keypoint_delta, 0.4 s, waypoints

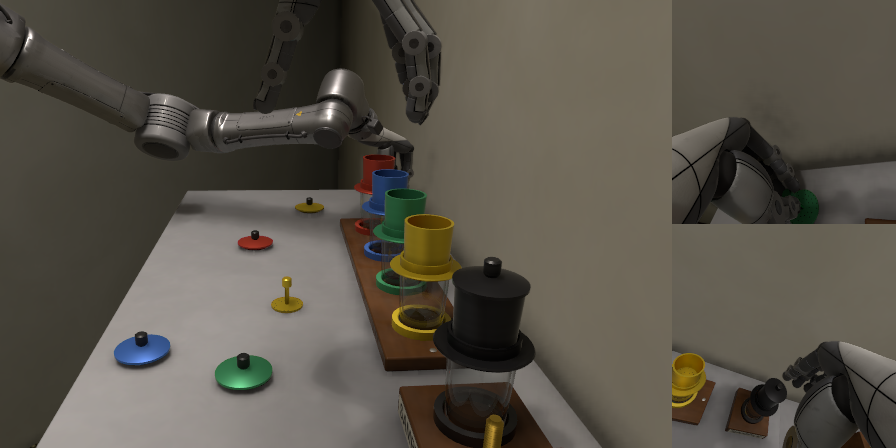R 5 48 450, 0 100 0, 97 0 -22, 104, tips 9 -10 133, 25 112 135, 7 113 135, -11 113 131. L 124 292 1070, 9 99 7, -79 12 -60, 4, tips 17 -38 134, 25 -57 135, 7 -60 135, -11 -44 66. Camera 344, 1 32 95, 100 -2 0

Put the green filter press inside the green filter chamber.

R500500500500500500500500500 L498425486504499501498500493t500493498i499503499m500504499r500498495
